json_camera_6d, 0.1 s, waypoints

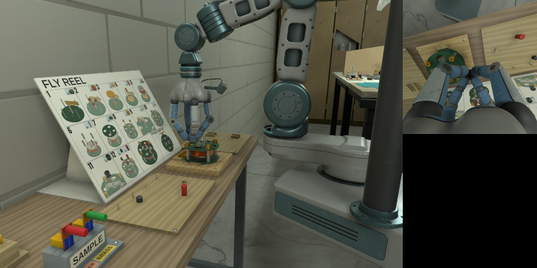R -29 1 845, 0 97 25, -98 5 -21, 15, tips 0 -17 157, 18 0 157, 0 17 158, -17 0 157. Base. Camera 317, -1 -97 -25
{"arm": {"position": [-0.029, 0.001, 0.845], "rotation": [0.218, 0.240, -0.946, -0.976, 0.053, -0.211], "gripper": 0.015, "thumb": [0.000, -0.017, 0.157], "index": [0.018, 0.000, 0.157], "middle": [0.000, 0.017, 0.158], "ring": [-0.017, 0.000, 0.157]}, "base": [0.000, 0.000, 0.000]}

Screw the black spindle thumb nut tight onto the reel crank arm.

{"arm": {"position": [-0.006, -0.012, 0.893], "rotation": [0.432, 0.227, -0.873, -0.902, 0.109, -0.418], "gripper": 0.001, "thumb": [0.000, -0.010, 0.153], "index": [0.006, 0.000, 0.151], "middle": [0.000, 0.004, 0.151], "ring": [-0.005, 0.000, 0.151]}, "base": [0.000, 0.000, 0.001]}
